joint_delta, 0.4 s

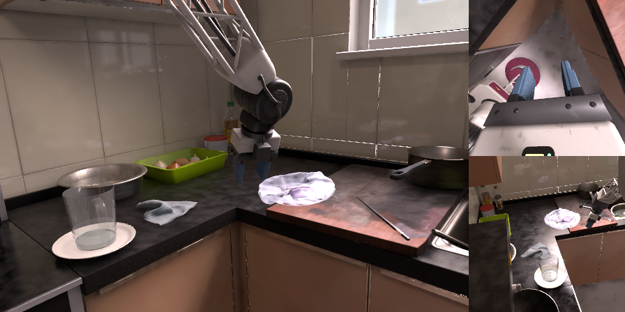R joints -3 0 19 115 27 42 -79, 677 95 191, 11 31 -94, 89 -45 -5, 48. Camera 92 -402 413, 71 66 -23, 67 -74 -5

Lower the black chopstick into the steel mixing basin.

R537574484418412529585500
